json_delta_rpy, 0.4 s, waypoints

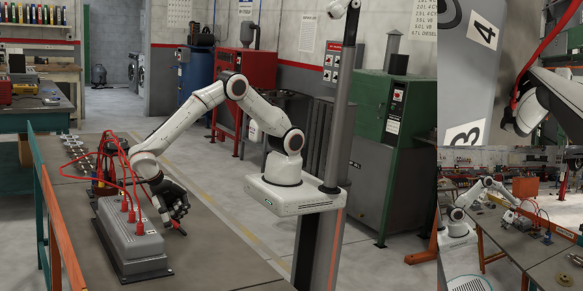R 559 84 897, -19 53 -82, -62 -71 -32, 16, tips 24 39 154, 25 91 156, 9 61 100, -13 57 89, -30 56 80. Base. Camera 1099 1468 1622, -43 -86 -26, -90 43 6

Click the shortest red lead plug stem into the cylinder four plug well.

{"arm": {"position": {"x": 0.0, "y": -0.2, "z": 0.6}, "grip": 0.13, "thumb": {"thumb_x": -0.1, "thumb_y": -0.3, "thumb_z": 0.1}, "index": {"index_x": -1.4, "index_y": 3.1, "index_z": 0.9}, "middle": {"middle_x": -1.0, "middle_y": 0.0, "middle_z": 4.4}, "ring": {"ring_x": -1.0, "ring_y": 0.0, "ring_z": 2.9}, "little": {"little_x": 0.1, "little_y": -0.3, "little_z": 3.7}}, "base": {"forward": -0.4, "left": -0.5, "turn_left": 0.0}}
